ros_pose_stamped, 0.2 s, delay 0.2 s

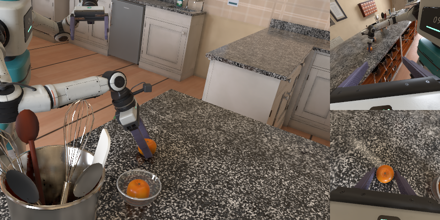R 559 -431 942, 49 -9 -87, -18 -98 0, 73. L 374 64 1174, -2 -87 -49, -99 10 -13, 128. Camera 323 -1287 1527, 27 85 -44, 96 -24 14
right_pose: {position: {x: 0.5591, y: -0.4306, z: 0.9424}, orientation: {x: 0.962, y: -0.085, z: 0.258, w: 0.023}}
right_gripper: {position: 0.0729}
left_pose: {position: {x: 0.3736, y: 0.0640, z: 1.1737}, orientation: {x: 0.554, y: -0.661, z: 0.379, w: 0.336}}
left_gripper: {position: 0.1280}

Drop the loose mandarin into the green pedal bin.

right_pose: {position: {x: 0.5591, y: -0.4306, z: 0.9425}, orientation: {x: 0.962, y: -0.085, z: 0.259, w: 0.023}}
right_gripper: {position: 0.0669}
